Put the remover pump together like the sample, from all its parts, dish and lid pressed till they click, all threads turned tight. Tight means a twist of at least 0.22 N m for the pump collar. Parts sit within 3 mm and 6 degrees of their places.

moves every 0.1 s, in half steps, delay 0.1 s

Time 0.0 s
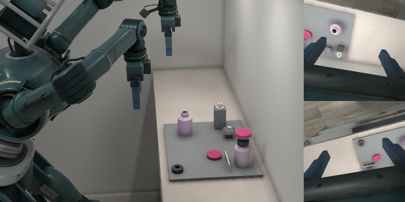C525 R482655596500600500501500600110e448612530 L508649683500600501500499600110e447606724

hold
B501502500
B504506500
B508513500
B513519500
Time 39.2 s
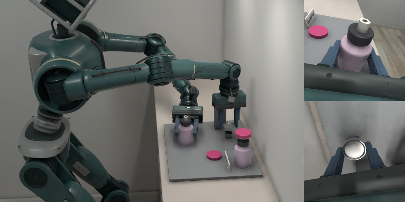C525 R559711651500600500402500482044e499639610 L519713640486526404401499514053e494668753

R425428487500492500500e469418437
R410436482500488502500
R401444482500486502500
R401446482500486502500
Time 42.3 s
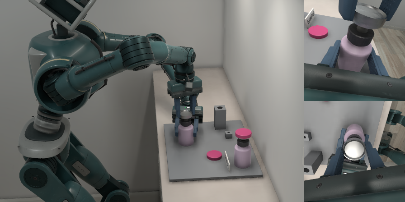C525 R521695645501600500406501467044e484615584 L519713640486526404401499514053e494668753

hold
R500514500
R500506500
R500500500
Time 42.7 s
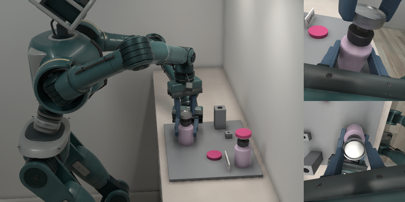C525 R521695645501600499406500467044e484615584 L519713640486526404401499514053e494668753

R500494500
R500492500
hold
hold
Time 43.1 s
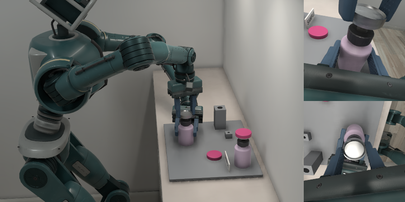C525 R521694644500600499406500467044e484615584 L519713640486526404401499514053e494668753

hold
R500500500
R500502500500498500518
hold
R500502500
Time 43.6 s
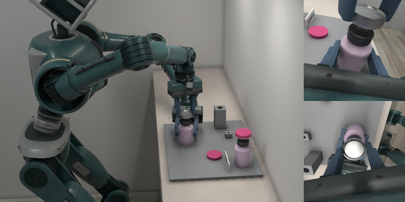C525 R521695644500600499406500466049e484615584 L519713640486526404401499514053e494668753

hold
hold
hold
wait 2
R500482500500500500506
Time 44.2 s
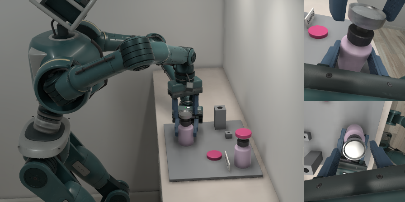C525 R521695644500600499406500466062e484615584 L519713640486526404401499514053e494668753

R503466495
R521470477502494500500
R541492454500490500500e495508479
R552526441500488500500e503524477
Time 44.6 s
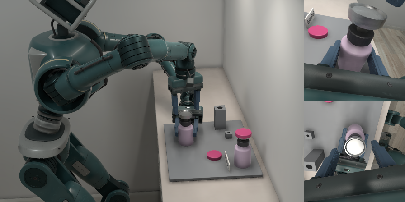C525 R522690643501600500407501464068e483614582 L519713640486526404401499514053e494668753

R555552436500488500500e510538479
R555568436500488500500
R553568438500488500500
R548568444500488500500e516562480
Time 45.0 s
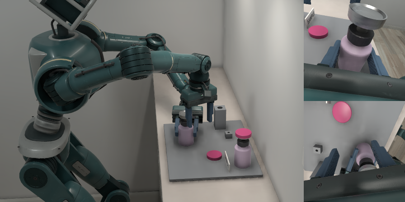C525 R533699630500600500410500457068e484621578 L519713640486526404401499514053e494668753

R542564451500490500500e515562484
R529554465
R518538479500498498500
R506518492
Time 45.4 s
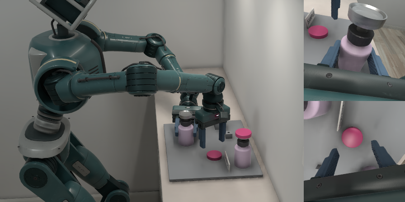C525 R542712620499600500413499451068e487632575 L519713640486526404401499514053e494668753

R501506498
hold
hold
R502512501
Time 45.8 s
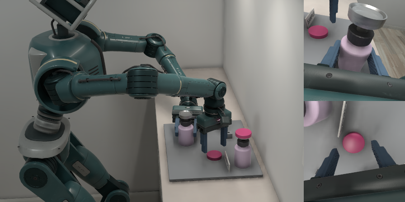C525 R543714619500600500413500450068e488633575 L519713640486526404401499514053e494668753

R502522501
R502528501
R500526502
R500524500
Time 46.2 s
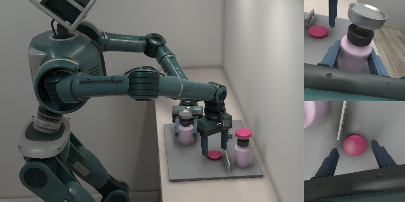C525 R543718619500600500413500450068e488635576 L519713640486526404401499514053e494668753

R500518500500500500460
R500512500500498500460
R500506500500500500460
R502502500500500500460
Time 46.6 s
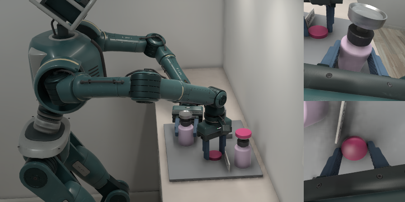C525 R543722619500600500413500450051e489637576 L519713640486526404401499514053e494668753

R502500500500500500490
R500500500500500500490
R500500500500500500490
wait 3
R500480500
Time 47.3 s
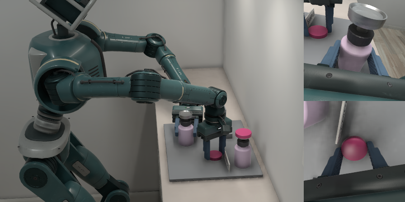C525 R543722619500600500413500450051e489637576 L519713640486526404401499514053e494668753

R498456500
R495426505
R489408513
R476402528
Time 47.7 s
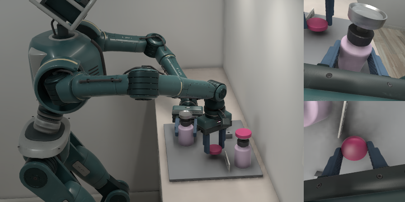C525 R543713619500600500413500450051e488633575 L519713640486526404401499514053e494668753

R463406544
R450418557e484444512
R442430567
R435444573
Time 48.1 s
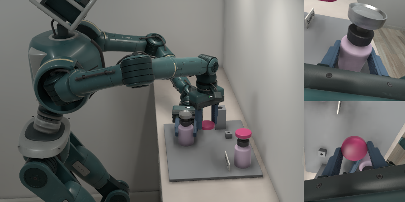C525 R536694628500600500413500450051e484623575 L519713640486526404401499514053e494668753

R435458573
R446484560
R462510542
R481524523
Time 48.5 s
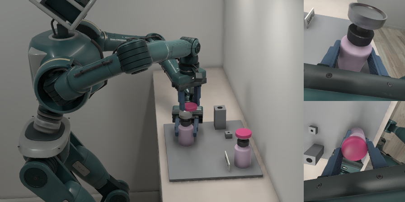C525 R523685642500600500413500450051e483615580 L519713640486526404401499514053e494668753

R494522508
R500512500
hold
hold
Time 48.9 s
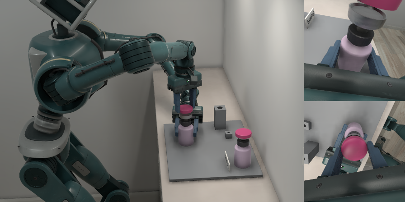C525 R520689645500600500413500450051e484616582 L519713640486526405401499514053e494668753

R502506500
R502512500
R500514500
R500512500
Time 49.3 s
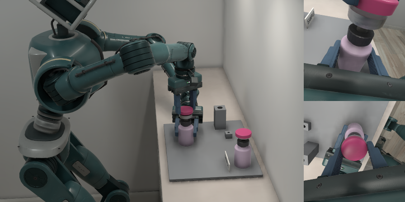C525 R521691645500600500413500450051e484617582 L519713640486526404401499514053e494668753

R500510500
R500510500
hold
hold
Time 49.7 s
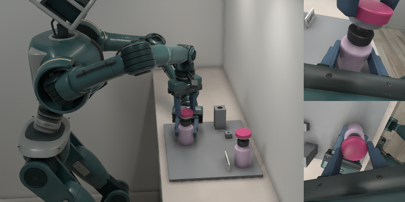C525 R521693645500600500413500450051e485618582 L519713640486526404401499514053e494668753

hold
R500504500
R500510500
R500512500
R500516500
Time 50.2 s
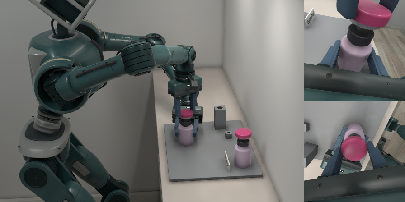C525 R521694645500600500413500450051e485618582 L519713640486526404401499514053e494668753

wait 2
R500510500
R500504500
R500498500
R500494500
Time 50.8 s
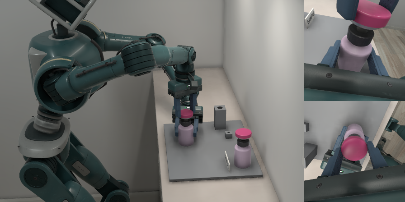C525 R521694644500600500413500450051e485618582 L519713640486526404401499514053e494668753

hold
hold
hold
R500500500
R500502500500500500517 L500504500500500500523
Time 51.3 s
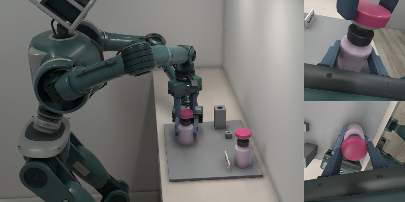C525 R521693644500600500413500450051e485618582 L519713640486526404401499514053e494668753

R500502500
R500502500 L500500500
hold
R500498500 L501498504
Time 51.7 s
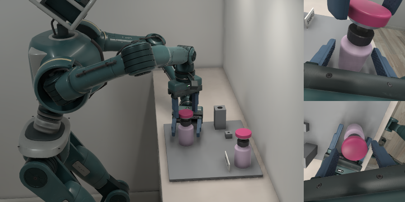C525 R521694644500600500413500450068e485618582 L519714640486526404401499514076e494668753

R500484500 L503494520
R498464500 L506488542
R494440501 L510474568
R484422504 L513458581
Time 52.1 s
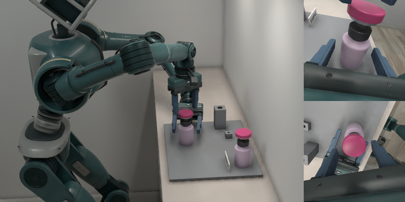C525 R520689644500600500414500450068e484617581 L520712646486526404401499514076e493667757

R473420508 L511436573
R463430511 L506422554e480438548
R467448508 L504430534
R475464506 L503452522
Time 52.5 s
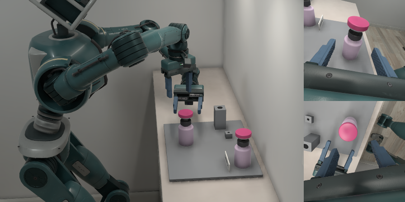C525 R514673646500600500414500450068e480610580 L522698660487526404401499514076e489657768

R488484503 L502478510
R496494501
L500498500
hold
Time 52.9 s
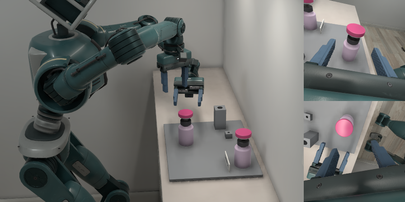C525 R512670646500600500414500450068e478608580 L522694662486526404401499514076e487653771

hold
hold
hold
hold
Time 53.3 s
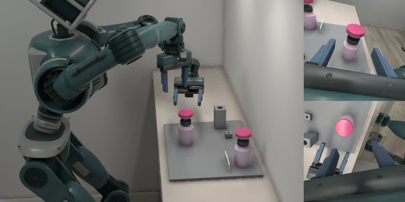C525 R512670646500600500414500450068e478608580 L522694662486526404401499514076e487653771

hold
hold
hold
hold
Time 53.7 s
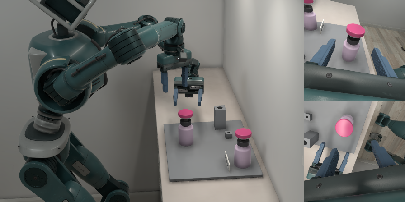C525 R512670646500600500414500450068e478608580 L522694662486526404401499514076e487653771

done
